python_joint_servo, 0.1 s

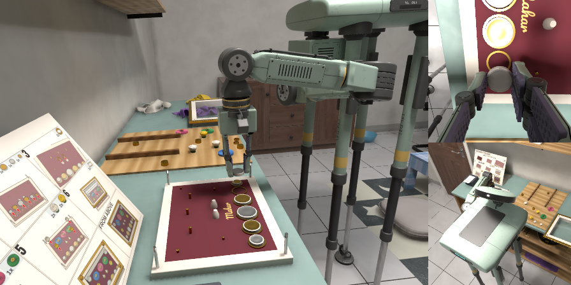R joints -105 100 78 101 -103 -100 92, 517 393 87, 0 0 -100, 100 0 0, 29. Torso joints 572. Base. Camera 618 1007 383, -7 -93 -35, -99 9 -5
arm.servo_j([-1.840, 1.752, 1.354, 1.771, -1.800, -1.744, 1.601])
arm.gripper.move(0.029)
torso.move(0.572)
base.move(0.000, 0.000, 0.000)

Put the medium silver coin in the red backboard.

arm.servo_j([-1.851, 1.724, 1.397, 1.793, -1.758, -1.704, 1.605])
arm.gripper.move(0.023)
